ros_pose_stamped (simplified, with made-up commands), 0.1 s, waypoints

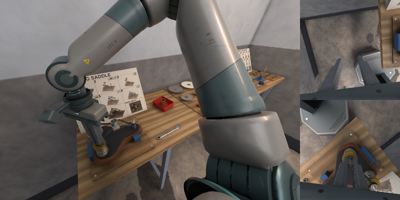R 439 -52 134, 0 0 -100, 84 55 0, 12. L 534 218 184, 0 0 -100, -14 -99 0, 44. Base. Head -38 35. Camera 124 -53 487, 64 -51 -57, -62 -79 0
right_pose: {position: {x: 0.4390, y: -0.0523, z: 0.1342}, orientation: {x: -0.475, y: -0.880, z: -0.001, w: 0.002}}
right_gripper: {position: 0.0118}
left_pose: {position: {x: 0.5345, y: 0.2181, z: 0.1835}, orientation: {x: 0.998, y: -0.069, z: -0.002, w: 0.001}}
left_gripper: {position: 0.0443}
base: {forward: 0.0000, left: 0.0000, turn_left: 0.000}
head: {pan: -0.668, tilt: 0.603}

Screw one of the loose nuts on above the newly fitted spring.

right_pose: {position: {x: 0.4382, y: -0.0522, z: 0.1347}, orientation: {x: -0.479, y: -0.878, z: -0.001, w: 0.002}}
right_gripper: {position: 0.0000}
left_pose: {position: {x: 0.5344, y: 0.2179, z: 0.1843}, orientation: {x: 0.998, y: -0.069, z: -0.002, w: 0.000}}
base: {forward: 0.0002, left: 0.0007, turn_left: 0.001}
head: {pan: -0.656, tilt: 0.603}
